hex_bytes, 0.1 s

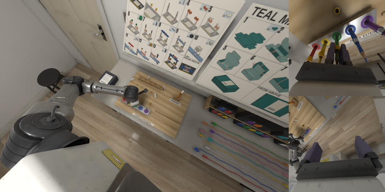R 348 218 -143, 0 100 0, 50 0 -87, 94. L -76 688 216, -1 100 0, 38 0 -93, 15. Base. Head 37 69. Camera 813, 0 93 36, 100 0 0

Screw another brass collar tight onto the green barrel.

8008008008008008000007FF80080080D817AE7FF1800800800800800
